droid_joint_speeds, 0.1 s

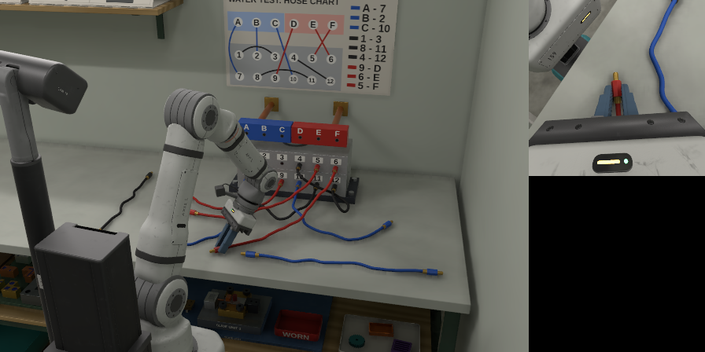R joints 13 19 121 19 69 -157, 400 -8 865, -37 39 -84, 73 68 0, 14. Torso joints 377. Base. Camera -847 -581 1739, 85 30 -44, 33 -94 -1

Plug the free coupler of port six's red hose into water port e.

[0.16, -0.15, -0.16, 0.07, 0.25, 0.23, 1.00, 0.000, 0.000, 0.000, 0.00]
